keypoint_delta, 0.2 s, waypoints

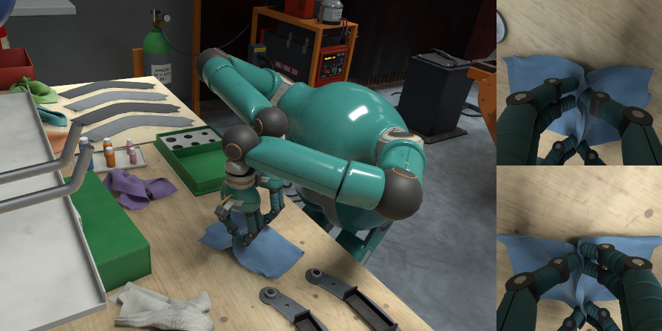R 76 600 786, 1 100 -6, 84 -4 -54, 0, tips 0 -7 143, 12 8 145, -12 8 145. L 27 599 706, 6 100 3, -84 4 54, 0, tips 0 8 143, 12 -8 145, -12 -9 145. Base. Camera 654, 4 51 86, 100 -7 0

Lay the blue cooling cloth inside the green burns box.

R500485500500500500500500500t500507497i500494498m500495498 L498484500501500500501500500t500492496i500506498m500506498
